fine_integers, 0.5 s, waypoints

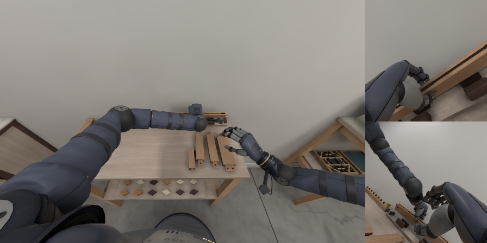R 464 -105 169, 47 73 -50, 27 42 87, 57, tips 15 11 125, 21 83 126, 4 83 125, -12 84 122, -28 86 109. L 685 44 92, 47 10 -88, -86 -18 -48, 18, tips 15 -31 125, 23 -64 125, 6 -64 125, -10 -42 56, -22 -42 51. Base. Head 12 47. Camera 129 16 618, 67 14 -73, 21 -98 0
46406,-10535,16877,7053,23967,13855,5717,1540,1072,12469,2074,8301,12574,398,8278,12524,-1225,8363,12201,-2783,8580,10942,68477,4419,9204,-21105,17134,-4351,1782,1476,-3131,12454,2311,-6420,12493,591,-6407,12531,-978,-4215,5604,-2184,-4179,5094,0,0,0,2090,8210

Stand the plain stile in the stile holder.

46339,-10500,16911,7048,23963,13844,5763,1543,1082,12471,2073,8318,12574,400,8367,12521,-1225,8380,12203,-2790,8582,10941,69151,4018,8421,-20847,16886,-4776,310,1475,-4231,12154,2246,-5883,12341,591,-5806,12232,-1078,-4315,5604,-2114,-4098,5161,5,-1,0,2112,8205
